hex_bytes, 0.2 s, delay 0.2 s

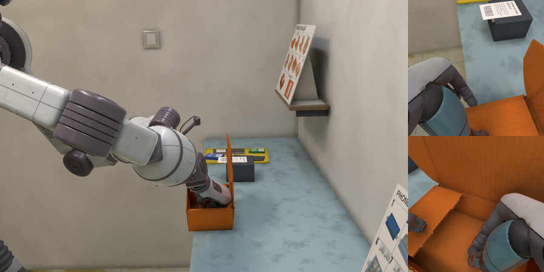R -7 607 1413, -28 84 46, 95 20 22, 0, tips 21 50 153, 27 62 154, 9 56 79. L -37 546 1525, 41 87 -28, 10 -34 -93, 26, tips 22 -27 153, 22 -93 155, 9 -54 85. Base. Camera 1388, -1 24 97, 100 3 0

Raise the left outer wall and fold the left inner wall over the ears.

8637DB7127D781B88BFFF7F26EA85E7CF94C8898037F2851800800800800800800C34800800800800800800800801823800800800
